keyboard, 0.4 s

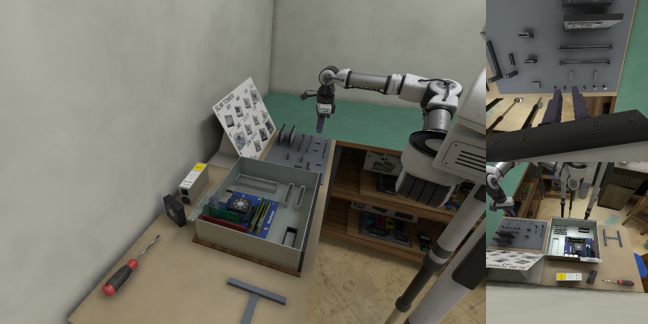R 328 504 998, 0 100 0, 16 1 99, 19. Base. Camera 623, 0 56 83, 100 0 0

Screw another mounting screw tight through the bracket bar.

> d55 f19 w51 e10
